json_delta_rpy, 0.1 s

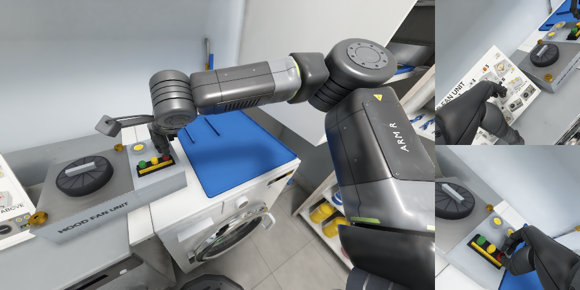R 474 1 140, 0 0 -100, 96 27 0, 8, tips 15 37 124, 23 60 125, 6 59 125, -10 40 62, -21 39 56. L 332 422 204, 0 0 -100, -100 9 0, 96, tips 15 12 123, 21 -106 124, 4 -106 125, -13 -107 122, -28 -104 102. Base. Head -20 35. Camera 142 -28 445, 69 -28 -67, -34 -94 5

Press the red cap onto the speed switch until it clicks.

{"right": {"grip": 0.19}, "left": {"position": {"x": -0.3, "y": 0.0, "z": 0.1}}}
